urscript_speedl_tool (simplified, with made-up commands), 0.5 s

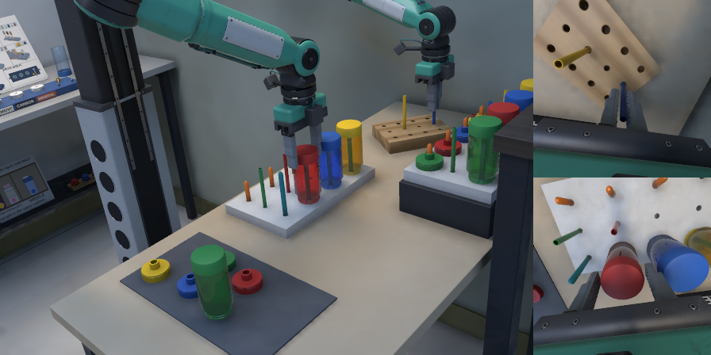R 23 498 1043, 0 100 -1, 69 1 73, 65. L 369 542 1356, 0 100 0, 69 0 72, 12. Base. Camera 626, -5 46 89, 99 11 0

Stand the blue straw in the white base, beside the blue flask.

right: speedl(in_tool([-0.002, -0.001, -0.039, 0.00, 0.00, 0.00]), a=5)
right: rq_move(107)
left: speedl(in_tool([0.001, 0.000, -0.038, 0.00, 0.00, 0.00]), a=5)
left: rq_move(255)
set_base([0.000, 0.000, 0.000])
